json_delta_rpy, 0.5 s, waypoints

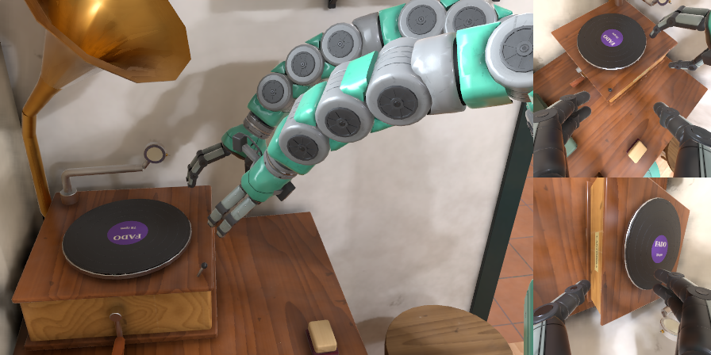R 781 -156 211, 47 33 -82, 66 48 58, 87, tips 0 -53 146, 12 52 147, -12 52 147. L 655 2 286, 54 -16 -82, -29 -96 0, 87, tips 0 53 146, 12 -52 147, -12 -51 147. Camera 321 737 837, 31 -80 -52, -93 -36 0

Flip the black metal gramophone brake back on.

{"right": {"position": {"x": -10.7, "y": -2.1, "z": 7.9}, "rotation": {"roll": 0.1, "pitch": 0.3, "yaw": 0.2}, "grip": 0.70, "thumb": {"thumb_x": 0.0, "thumb_y": 0.6, "thumb_z": -0.1}, "index": {"index_x": 0.0, "index_y": 0.4, "index_z": 0.0}, "middle": {"middle_x": 0.0, "middle_y": 0.4, "middle_z": 0.0}}, "left": {"position": {"x": -16.9, "y": 2.6, "z": 10.3}, "rotation": {"roll": 0.3, "pitch": 0.5, "yaw": 0.1}, "thumb": {"thumb_x": 0.0, "thumb_y": 0.3, "thumb_z": 0.0}, "index": {"index_x": 0.0, "index_y": 0.0, "index_z": -0.1}, "middle": {"middle_x": 0.0, "middle_y": -0.4, "middle_z": 0.0}}}
